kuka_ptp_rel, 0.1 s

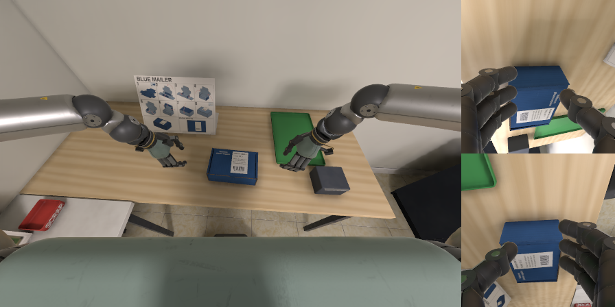R joints 114 62 -127 123 -53 10 -25, 447 -226 176, 4 34 -94, -100 10 -1, 45, tips 0 -32 145, 23 30 147, 0 31 147, -23 31 147. L joints 111 64 -124 127 -48 -3 -35, 468 207 176, 23 -35 -91, 97 -3 25, 46, tips 0 33 145, 23 -31 147, 0 -31 147, -23 -31 147. Torso joints 784. Base. Head 0 56. Camera 124 2 698, 56 0 -83, 0 -100 0

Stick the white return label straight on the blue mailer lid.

R: PTP_REL {A1 0.02, A2 -0.07, A3 0.04, A4 0.08, A5 -0.02, A6 -0.05, A7 0.14}
R: GRIP(45.0)
L: PTP_REL {A1 0.01, A2 0.15, A3 -0.02, A4 0.01, A5 0.00, A6 0.03, A7 -0.13}
L: GRIP(46.3)
